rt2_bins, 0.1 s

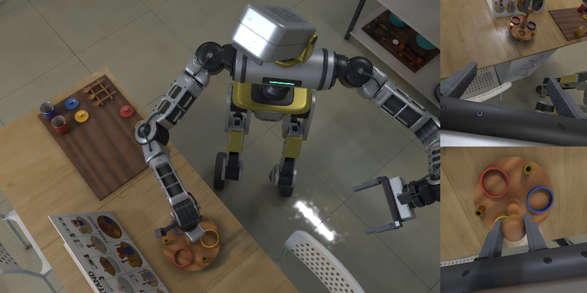R 530 -238 164, 1 -1 -100, -71 -70 0, 32. L 468 248 380, 16 -75 -65, -97 -24 4, 110. Base. Camera 864 -126 1511, -43 -3 -90, -10 99 2

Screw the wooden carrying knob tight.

0 128 128 128 127 128 83 255 128 128 128 128 128 128 0 128 128 128
